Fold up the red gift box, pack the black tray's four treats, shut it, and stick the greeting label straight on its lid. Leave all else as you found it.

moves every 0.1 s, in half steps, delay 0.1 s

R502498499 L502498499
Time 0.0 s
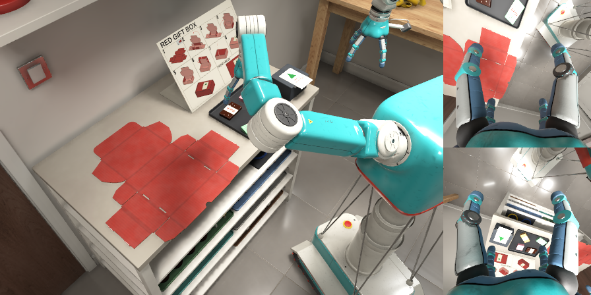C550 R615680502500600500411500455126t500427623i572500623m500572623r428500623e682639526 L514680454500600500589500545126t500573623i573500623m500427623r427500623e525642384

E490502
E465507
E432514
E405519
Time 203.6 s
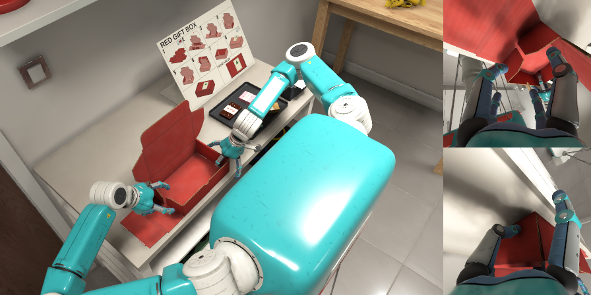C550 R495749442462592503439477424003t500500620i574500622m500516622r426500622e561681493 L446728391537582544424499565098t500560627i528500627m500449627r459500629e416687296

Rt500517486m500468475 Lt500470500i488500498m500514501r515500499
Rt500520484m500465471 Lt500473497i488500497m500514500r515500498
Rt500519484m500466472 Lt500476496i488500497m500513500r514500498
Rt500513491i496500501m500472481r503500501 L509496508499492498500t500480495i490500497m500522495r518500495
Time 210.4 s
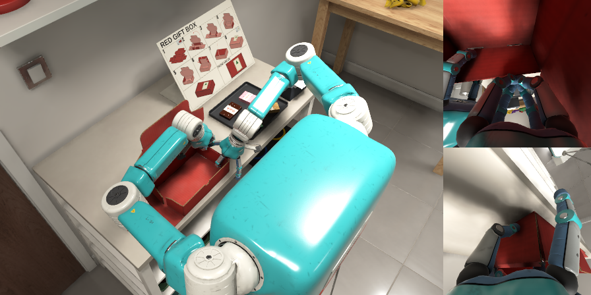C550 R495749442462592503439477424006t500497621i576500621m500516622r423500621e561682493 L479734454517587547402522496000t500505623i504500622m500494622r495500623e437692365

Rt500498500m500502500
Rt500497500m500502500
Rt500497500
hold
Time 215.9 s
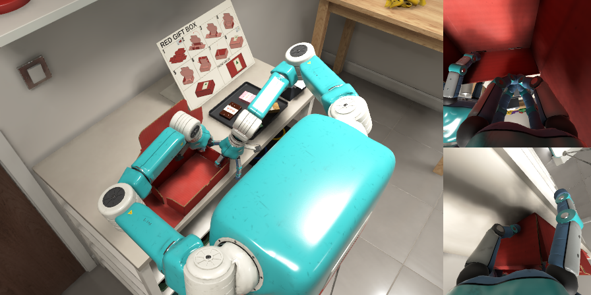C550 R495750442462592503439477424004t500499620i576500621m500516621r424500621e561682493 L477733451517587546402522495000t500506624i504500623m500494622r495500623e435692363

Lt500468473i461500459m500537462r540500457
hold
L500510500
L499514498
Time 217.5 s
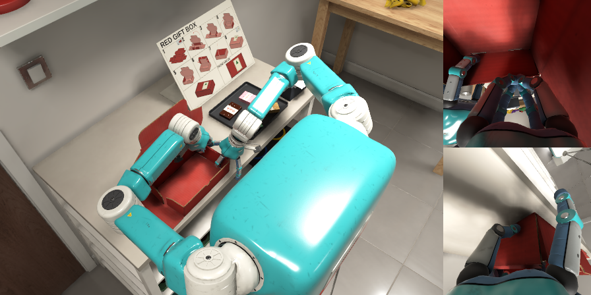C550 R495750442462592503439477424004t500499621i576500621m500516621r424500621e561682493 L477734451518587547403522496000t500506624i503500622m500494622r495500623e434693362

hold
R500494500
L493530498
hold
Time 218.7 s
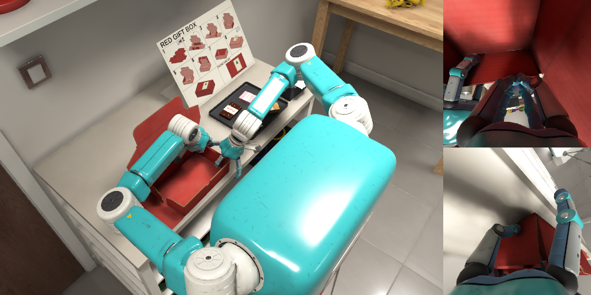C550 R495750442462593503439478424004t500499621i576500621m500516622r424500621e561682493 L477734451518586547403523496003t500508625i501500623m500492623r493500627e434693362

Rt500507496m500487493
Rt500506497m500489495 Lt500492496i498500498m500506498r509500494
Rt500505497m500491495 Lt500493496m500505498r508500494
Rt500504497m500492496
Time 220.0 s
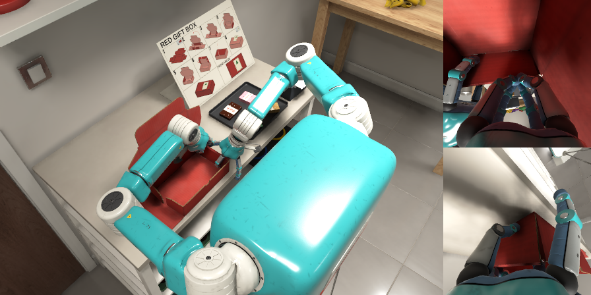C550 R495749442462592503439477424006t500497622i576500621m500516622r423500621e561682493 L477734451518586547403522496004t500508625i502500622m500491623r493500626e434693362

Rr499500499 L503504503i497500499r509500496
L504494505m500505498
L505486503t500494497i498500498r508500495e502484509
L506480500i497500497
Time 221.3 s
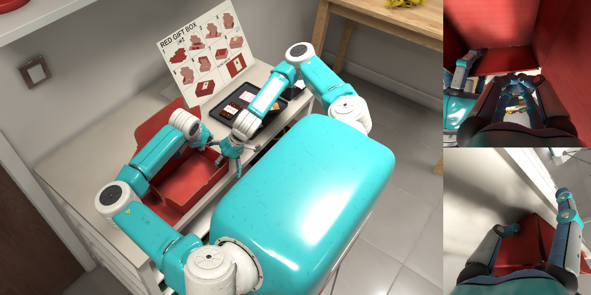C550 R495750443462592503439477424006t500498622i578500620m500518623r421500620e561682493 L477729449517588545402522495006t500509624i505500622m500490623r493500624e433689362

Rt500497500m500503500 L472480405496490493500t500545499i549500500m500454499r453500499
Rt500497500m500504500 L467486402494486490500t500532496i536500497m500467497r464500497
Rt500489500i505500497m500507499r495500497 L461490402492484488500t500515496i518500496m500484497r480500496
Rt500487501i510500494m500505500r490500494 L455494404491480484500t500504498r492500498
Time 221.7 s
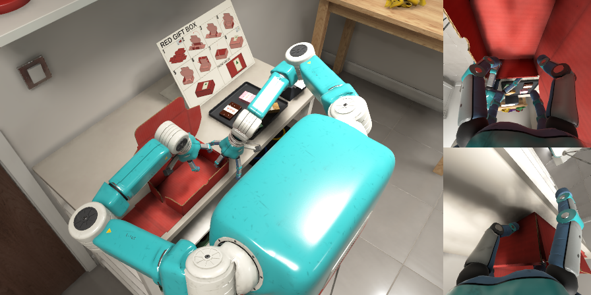C550 R495749442462592503439477424012t500495622i578500620m500520623r421500620e561682493 L470724429518588544404526488094t500555625i551500625m500448625r451500625e422688345

Rt500489500i511500493m500501500r489500493 L452498407490476479500i502500499
Rt500494501i509500494m500497501r490500493 L449500409490474479500t500499500
Rt500497500i507500495m500495500r492500494 L448500411489472481500e484494388
L449506415488472479500m500501500e492490391
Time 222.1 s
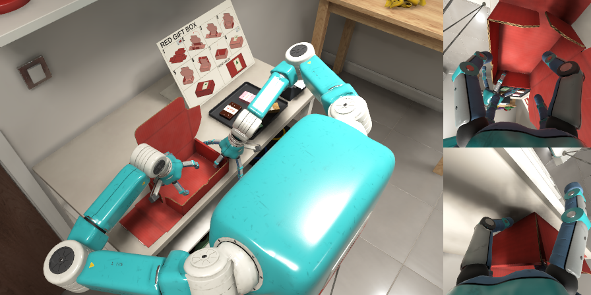C550 R495749442462592503439477424028t500482623i587500615m500524623r412500615e561682493 L461723411522588543411536472103t500558623i558500623m500442623r443500624e415690322

Ri504500497m500498500r496500497 L451512421489472478500t500499500i499500500
Ri503500498r497500498 L451520426489472478500
Ri503500498 L449526431489472478500t500499500r501500500
Ri503500498 L452532434489472478500
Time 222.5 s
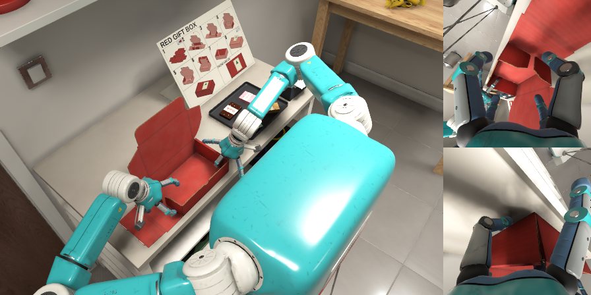C550 R495750442462592503439477424026t500480623i594500610m500520623r404500609e561682493 L448726390528587541428547449102t500558623i557500623m500443623r443500624e415689299

L455530438489474481500
L470518462494484490500
hold
L500498500500500500500
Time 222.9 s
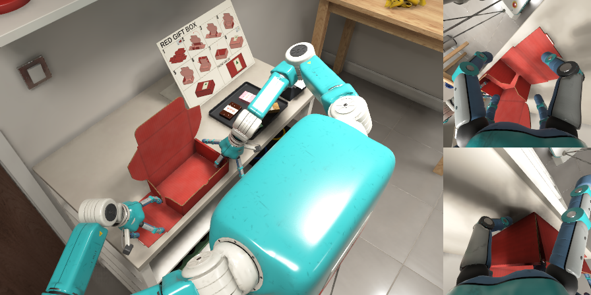C550 R495749442462592503439477424026t500480623i597500608m500520623r404500608e561682493 L439733378532585541446552434101t500557623i557500623m500443623r443500623e419687284

hold
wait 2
R502498499
hold
R503498497
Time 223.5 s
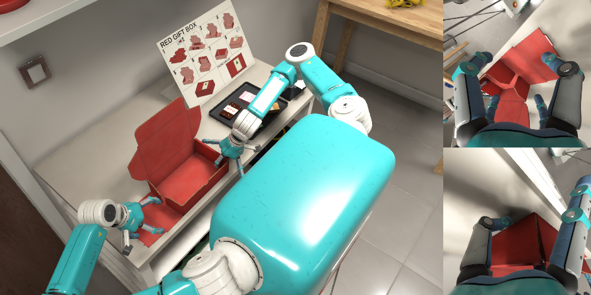C550 R495750442462592503439477424026t500480623i597500608m500520623r404500609e561682493 L439733378533585540446552434101t500557623i557500623m500443623r443500623e419687284

hold
R502498499
hold
R499490498
R500474497
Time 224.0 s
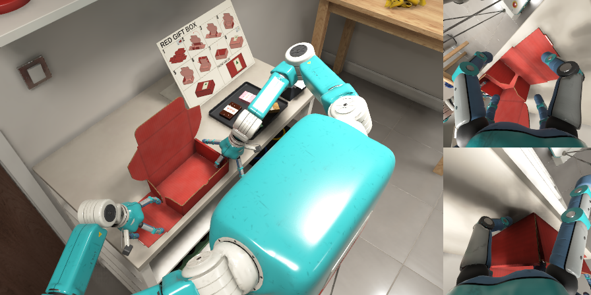C550 R495749442462592503439477424026t500480623i597500608m500520623r404500609e561682493 L439733378533585540446552434101t500557623i557500623m500443623r443500623e419687284

R500462497
R497456497502498499500
R497454497502492496500
R496448498502486493500
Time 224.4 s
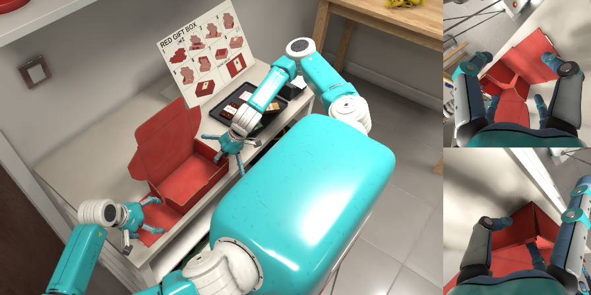C550 R494742442463593503440478423026t500480623i597500608m500520623r404500609e560677494 L439733378533585540446552434101t500557623i557500623m500443623r443500623e419687284

R493450495502478490500
R487460490505472488500e475456492 Le500500500
R481472487504470486500e464464486
R479482484504470486500
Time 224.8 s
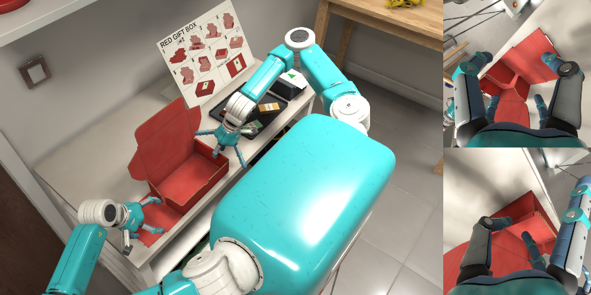C550 R492733440470595500453485413026t500480623i597500608m500520623r404500609e557668493 L439733378533585540446552434101t500557623i557500623m500443623r443500623e419687284

R479488484504470486500
R479490484506468485500
R477490485506468485500
R477492485504470486500
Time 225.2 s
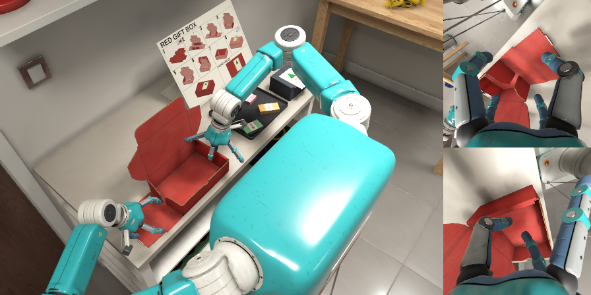C550 R488731437480598497470491405026t500480623i597500608m500520623r404500609e548664489 L439733378532585540446552434101t500557623i557500623m500443623r443500623e419687284

R479490484505470488500
R479490484507470486500
R477490483506470485500
R477490483504470486500
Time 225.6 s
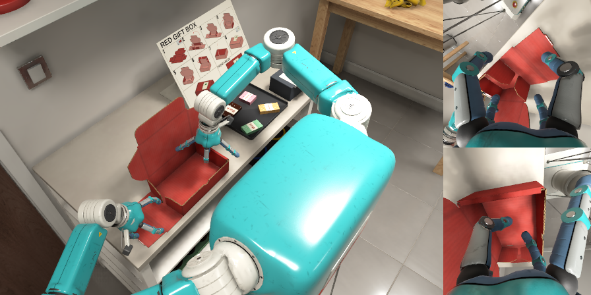C550 R483729434492600498493497400026t500480623i597500608m500520623r404500609e539662484 L439733378532585540446552434101t500557623i557500623m500443623r443500623e419687284

R484492487504476489500
R493494495502488496500
hold
R502498499
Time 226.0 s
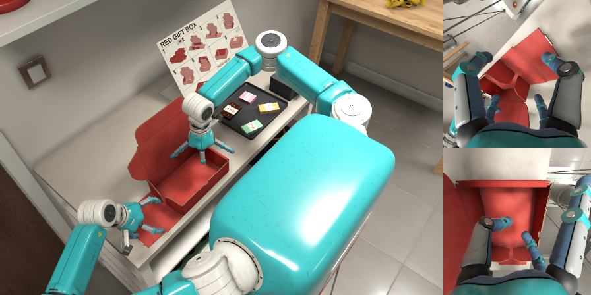C550 R479728432500600499510499400026t500480623i597500608m500520623r404500609e532662480 L439733378533585541446552434101t500557623i557500623m500443623r443500623e419687284

hold
Rt500497501i499500501m500502501r501500501
Rt500485505i493500506m500515504r507500505
Rt500468505i485500511m500534504r515500510
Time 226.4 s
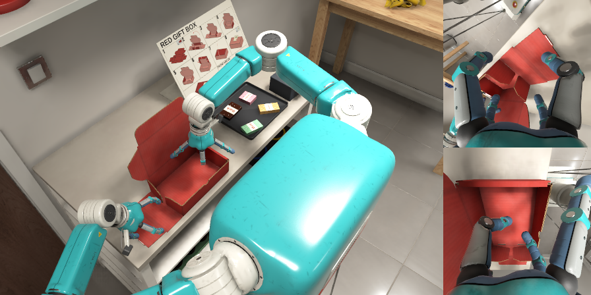C550 R479728432500600499510499400029t500479624i596500609m500521624r404500609e533662480 L439733378533585540446552434101t500557623i557500623m500443623r443500623e419687284

Rt500458501i480500513m500545500r520500512
Rt500463496i482500510m500539496r517500509
Rt500476495
hold
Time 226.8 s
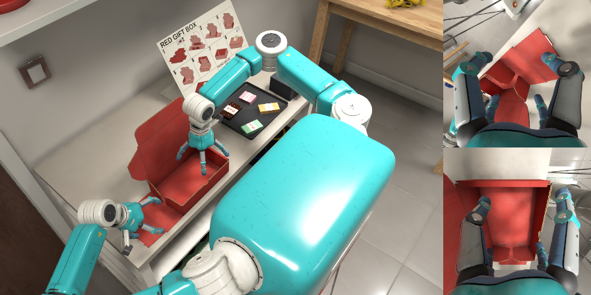C550 R479728432500600499510499400119t500434626i576500622m500566626r424500621e533662480 L439733378533585540446552434101t500557623i557500623m500443623r443500623e419687284

Rt500496498
hold
Rt500505500i497500500m500497500r506500501
Rt500521505i482500505m500481505r519500505
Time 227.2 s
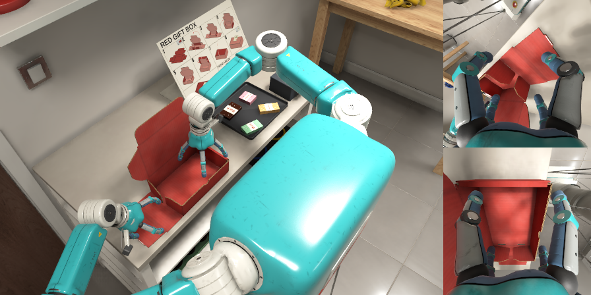C550 R479728432500600499510499400126t500427623i573500623m500572623r427500623e533662480 L439733378533585540446552434101t500557623i557500623m500443623r443500623e419687284

Rt500524506i481500505m500481505r519500505
Rt500522504i481500504m500481504r519500504
Rt500514501i483500502m500484502r519500502
Rt500508499i487500500m500488500r515500500
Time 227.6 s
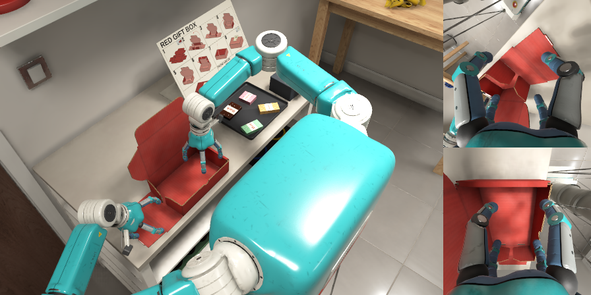C550 R479728432500600499510499400086t500453629i553500628m500552628r448500628e533662480 L439733378533585540446552434101t500557623i557500623m500443623r443500623e419687284

Rt500506498i490500499m500491499r511500499
Rt500508497i492500498m500493498r507500498
Rt500511496i492500498m500494498r506500498
Rt500509496i493500498m500494498r506500498
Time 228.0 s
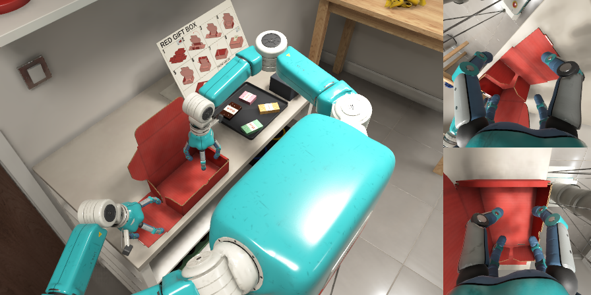C550 R479728432500600499510499400063t500463626i540500627m500540627r462500627e533662480 L439733378533585540446552434101t500557623i557500623m500443623r443500623e419687284

Ri493500498m500494498r506500498
Ri494500497m500494497r505500497
Ri495500498m500494497r504500498
Li502500500r498500500
Lt500504501i511500499m500496501r488500499
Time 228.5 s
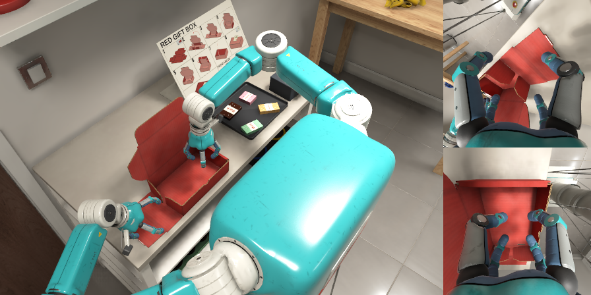C550 R479728432500600499510499400048t500470623i531500624m500531624r470500623e533662480 L439733378533585540446552434101t500557623i557500623m500443623r443500623e419687284

Lt500510501i522500495m500490501r478500495
Lt500513500i532500489m500487500r468500488
Li528500487m500489499r473500488
Lt500506499i518500489r481500489
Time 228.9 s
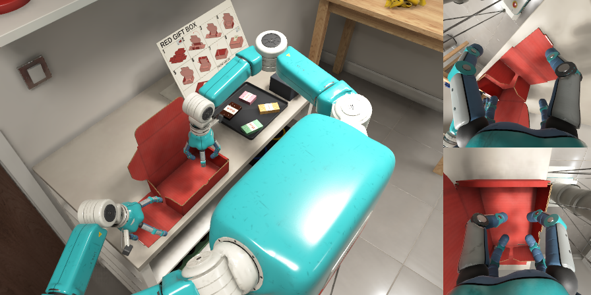C550 R479728432500600499510499400046t500470623i530500624m500530623r470500623e533662480 L439733378533585540446552434120t500567624i578500620m500433624r423500620e419687284

hold
hold
hold
Lt500492500i503500497r495500495
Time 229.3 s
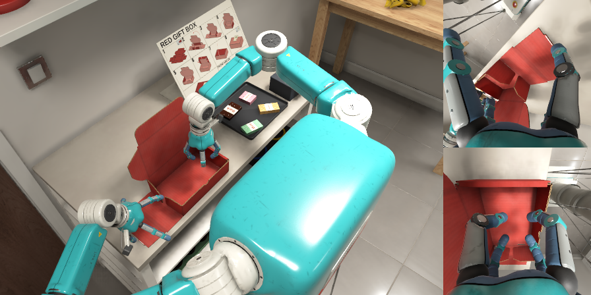C550 R479728432500600499510499400046t500470623i530500624m500530623r470500623e533662480 L439733378533585540446552434126t500572623i596500609m500427623r405500610e419687284

Lt500493500
Lt500494500r495500495
Lr496500496
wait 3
Lr499500499
hold
hold
R500532500 L503510497497500503500
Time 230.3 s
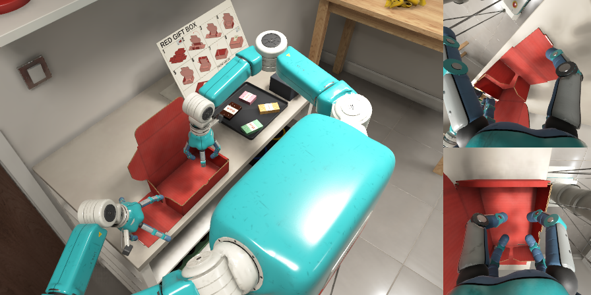C550 R479728432500600499510499400046t500470623i530500624m500530623r470500623e533662480 L439733378533585540446552434124t500565623i598500606m500427623r401500606e419687284

R500568500 L503524497495500504500
R500580500e490544495 L503528497
R497576500e492542494 L502528499
R499562498e491534492 L502528499
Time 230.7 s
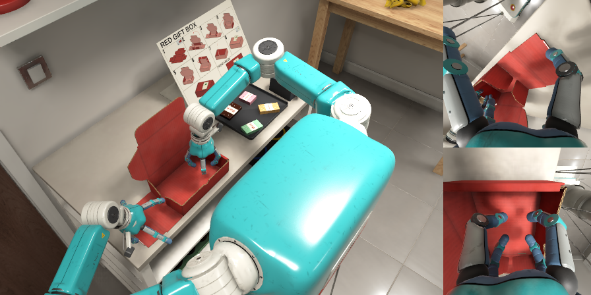C550 R479740432500600499510499400046t500470623i530500624m500530623r470500623e531669479 L439737378531587539445550433124t500565623i598500606m500427623r400500605e419689285

R500546500e496530495 L503526500
R502532499e497524497 L503522500
R500522500 L501514502
R503512500 L503508500
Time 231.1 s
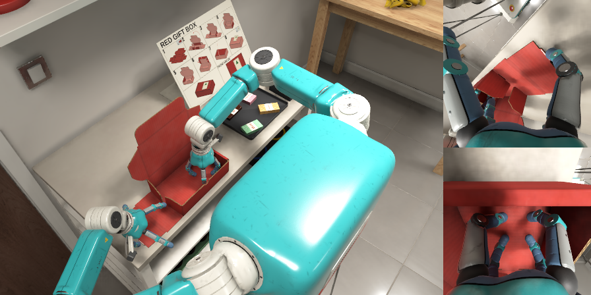C550 R479752432500600499510499400046t500470623i530500623m500530623r470500623e530675478 L439743378531587539445550433124t500565623i598500606m500427623r400500605e420692285

L503502500
Rt500500501i499500501m500500501 L505502506
L509502511t500499499
Rt500499501i498500502r500500501 L512502514t500496499
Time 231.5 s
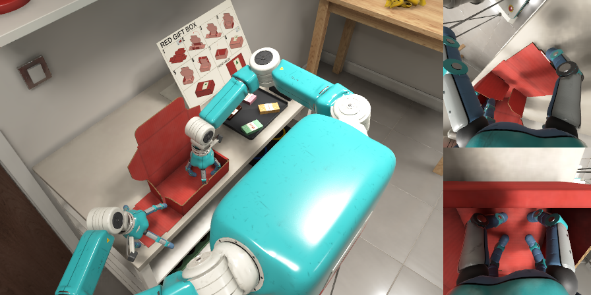C550 R479752432499600499510500400046t500470623i530500623m500530623r470500623e530676478 L440744378530587538444549433125t500565623i598500606m500427623r400500605e420693286

Rm500501501 L512502511t500495499
R503512500500500500500 L509500508t500492500
Ri500500499m500501500 Lt500489501
Rt500500499m500501499r500500499 Lt500486503
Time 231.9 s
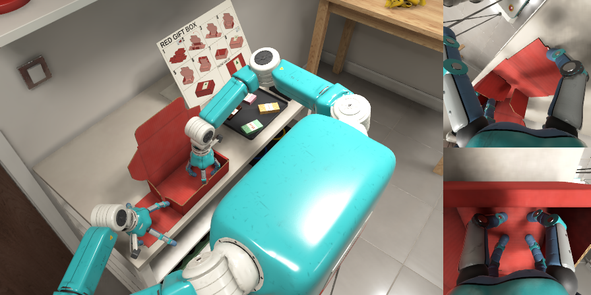C550 R479752432500600500510500400046t500470624i530500623m500530623r470500624e530675478 L441745380530588538444548433125t500565621i598500606m500427623r400500605e419694288

Lt500484505
Rt500500499i499500500r499500499 L505498506503500495500t500483506
Rr499500500 L505492503512500487500t500484506
Ri498500502m500501502r499500501 L504488502523500481500t500485505
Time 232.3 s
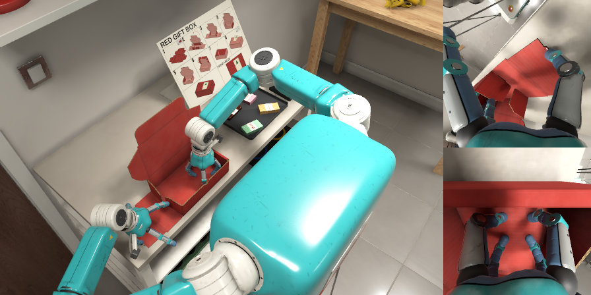C550 R479752432499600500510500400046t500470623i530500622m500530622r470500622e530676478 L441744380530588537444548432123t500563624i598500606m500427623r400500605e419694288

L502486499529500475500t500485503
Rt500500501i499500501m500500501r500500501 L502486499529500475500t500488501
Ri499500501m500500501r500500501 L503488500526500478500t500496499
Rr500500502 L504486505521500482500t500502497
